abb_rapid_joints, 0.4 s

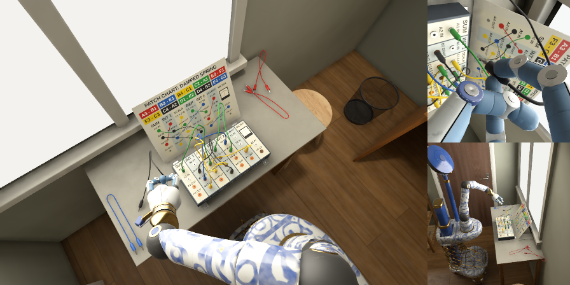R joints -65 16 -20 114 -56 47 108, 496 223 223, 67 -28 -68, 63 -26 73, 16, tips 0 28 102, 10 -2 142, -10 -1 143. Torso joints 458. Base. Camera 262 213 995, 30 -22 -93, -57 -82 1
MoveAbsJ [-65.4,16.3,-20.3,114.1,-56.2,47.3,107.7], vmax, fine, tool0;
g_MoveTo 16.0;
Set_thumb [0.0,28.1,102.1];
Set_index [9.7,-2.3,141.8];
Set_middle [-9.9,-0.5,143.2];
Set_torso [458.3];
Set_base [0.0,0.0,0.0];

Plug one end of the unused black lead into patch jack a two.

MoveAbsJ [-62.9,19.2,-26.0,127.0,-73.0,33.9,124.8], vmax, fine, tool0;
g_MoveTo 14.1;
Set_thumb [0.0,28.5,101.8];
Set_index [-8.8,-2.8,131.7];
Set_middle [8.0,-2.4,133.7];
